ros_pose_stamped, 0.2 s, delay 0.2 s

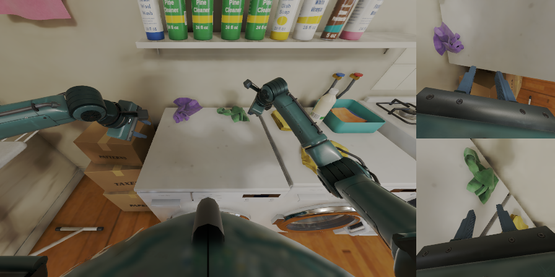R 677 -212 998, 67 1 -75, 66 -47 58, 44. L 493 231 1024, 54 -17 -82, -79 24 -57, 40. Base. Head 0 45. Camera 111 0 1358, 71 0 -71, 0 -100 0
right_pose: {position: {x: 0.6773, y: -0.2118, z: 0.9977}, orientation: {x: 0.801, y: 0.481, z: 0.308, w: 0.180}}
right_gripper: {position: 0.0444}
left_pose: {position: {x: 0.4930, y: 0.2313, z: 1.0243}, orientation: {x: -0.569, y: 0.767, z: -0.239, w: 0.176}}
left_gripper: {position: 0.0403}
base: {forward: 0.0000, left: 0.0000, turn_left: 0.000}
head: {pan: 0.000, tilt: 0.784}

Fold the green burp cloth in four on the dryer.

right_pose: {position: {x: 0.6883, y: -0.2188, z: 0.9751}, orientation: {x: 0.863, y: 0.358, z: 0.331, w: 0.135}}
right_gripper: {position: 0.0414}
base: {forward: 0.0000, left: -0.0001, turn_left: 0.000}
